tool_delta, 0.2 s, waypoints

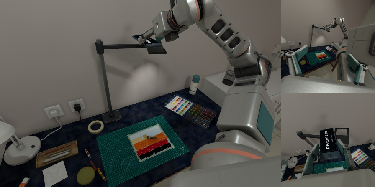R 40 217 638, -38 58 72, 90 4 44, 72. L -116 195 -83, 27 18 95, 96 -10 -26, 144. Camera 1512, 0 62 78, 100 0 0

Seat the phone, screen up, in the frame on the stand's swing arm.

R508549528462501521481 L500500500499500500500
